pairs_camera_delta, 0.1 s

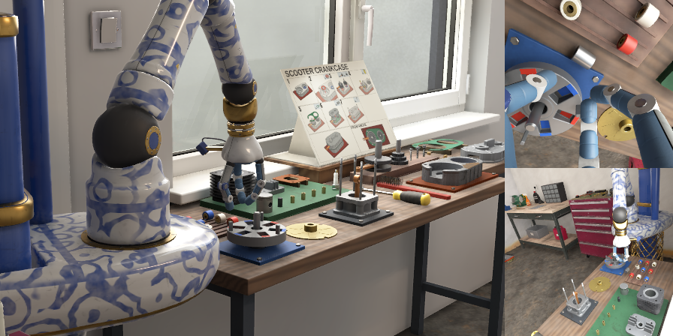R -19 69 1874, 3 96 28, 67 -23 71, 27, tips 0 -45 147, 9 5 146, -8 4 146. Base. Camera 567, 1 -98 -22

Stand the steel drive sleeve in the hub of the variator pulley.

position x=-5 y=+22 z=+17 rotation rx=+1.8 ry=+0.3 rz=-1.4 grip=+1 thumb thumb_x=+0 thumb_y=-2 thumb_z=+0 index index_x=+0 index_y=+0 index_z=+0 middle middle_x=+0 middle_y=+0 middle_z=+0 | base forward=+0 left=+0 turn_left=+0.0
